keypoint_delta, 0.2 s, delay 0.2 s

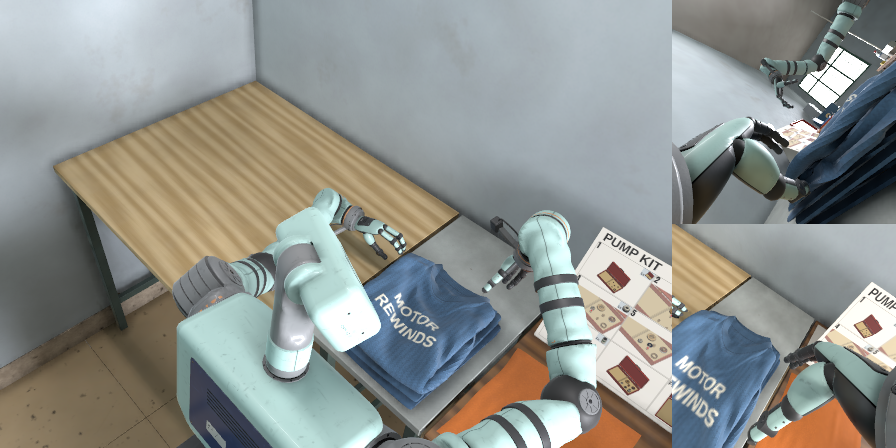R 373 931 804, -49 86 -11, 66 45 60, 81, tips 13 -11 103, 18 89 104, 3 90 106. L 189 1083 1030, 63 64 -43, -53 77 37, 49, tips 13 -8 104, 18 -71 105, 3 -70 105. Base. Camera 1174, 3 69 72, 100 -5 0

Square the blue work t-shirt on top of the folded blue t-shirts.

R500500500503502503497498497t500500500i500499501m500500500 L490494507498504502503497498t499503500i500498500m500497500 B500500500
